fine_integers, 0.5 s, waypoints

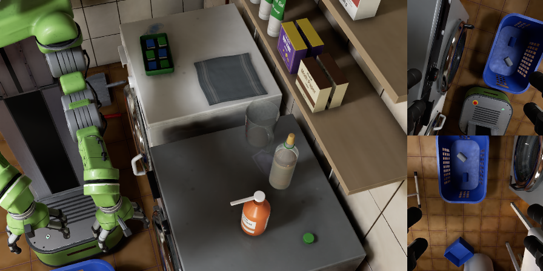R 640 25 324, 0 0 -100, 0 100 0, 106, tips 18 -61 147, 18 61 147, -18 61 147, -18 -61 147. L 665 225 258, 5 5 -100, 22 -98 -4, 107, tips 18 61 147, 18 -62 147, -18 -62 147, -18 62 147. Camera 1249 244 1449, -55 20 -81, 33 94 1
64009,2514,32387,13,-31376,18,10557,1842,-6097,14676,1842,6060,14694,-1842,6060,14694,-1842,-6060,14694,66459,22477,25805,-30762,-3366,-916,10695,1842,6133,14682,1842,-6163,14692,-1842,-6163,14692,-1842,6166,14691

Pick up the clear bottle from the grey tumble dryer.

63910,2592,32412,13,-31404,10,7340,1842,-4777,14679,1842,3927,14684,-1842,3927,14684,-1842,-3927,14684,60106,32705,25376,-25557,-15038,-4678,9442,1843,5531,14824,1842,-5046,14834,-1842,-5047,14834,-1842,4955,14845
